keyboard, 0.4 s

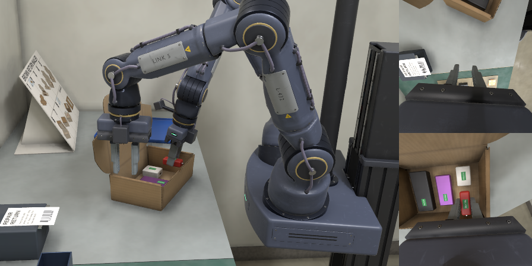R -57 564 1243, -23 97 8, 34 0 94, 23. L -150 452 943, 0 100 0, 100 0 -8, 31. Base. Camera 632, 1 36 93, 100 -4 0

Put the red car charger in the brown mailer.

R> f38 z15 L> x1
